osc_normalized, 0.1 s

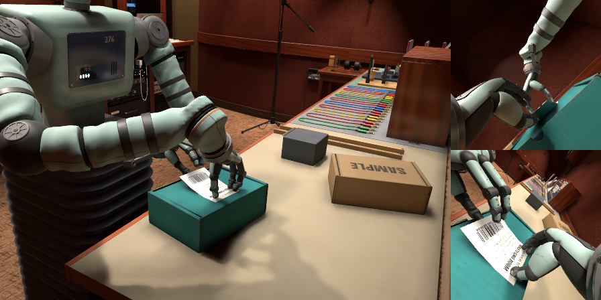R 523 -70 910, -6 2 -100, 19 98 1, 38, tips 13 14 105, 18 65 105, 3 64 105. L 432 -54 929, 85 -16 -50, -49 10 -86, 27, tips 13 -19 104, 18 -59 105, 3 -58 106. Base. Camera 872 -694 1278, -46 81 -36, 86 50 4

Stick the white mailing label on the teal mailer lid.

[0.000, 0.000, 0.000, 0.000, 0.000, 0.000, -0.11, 0.000, 0.000, 0.000, 0.000, 0.000, 0.000, 0.001, 0.007, 0.006, -0.047, 0.026, 0.011, 0.007, 0.013, -0.014, 0.34, 0.000, 0.000, 0.000, 0.000, 0.000, 0.000, 0.000, 0.000, 0.000, 0.000, 0.000, 0.000]
